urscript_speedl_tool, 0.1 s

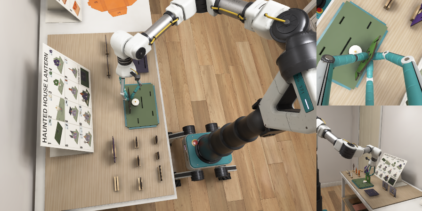R -4 1075 417, 10 90 -42, -99 4 -16, 4, tips 0 -9 199, 6 5 198, -6 5 198. Base. Camera 1174, 12 94 33, 99 -12 0

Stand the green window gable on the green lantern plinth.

speedl(in_tool([0.000, 0.000, 0.000, 0.00, 0.00, 0.00]), a=5)
rq_move(237)
set_thumb([0.000, -0.017, 0.000])
set_index([0.019, 0.009, 0.003])
set_middle([0.000, 0.000, 0.000])
set_base([0.000, 0.000, 0.00])
